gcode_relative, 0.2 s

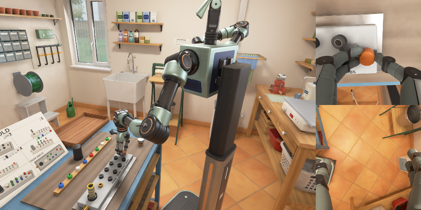R 433 -369 444, 41 -15 -90, 32 -90 29, 126, tips 0 -75 146, 12 74 147, -12 74 147. L 307 396 66, 0 0 -100, 37 -93 0, 21, tips 0 19 143, 12 -18 146, -12 -22 147. Base. Camera -431 908 745, 62 -68 -39, -73 -69 3

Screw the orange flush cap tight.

T1 G91 G1 X0.0 Y0.4 Z0.1
T2 G91 G1 X0.8 Y0.8 Z-0.9 A0.0 B0.0 C24.0 S18.0
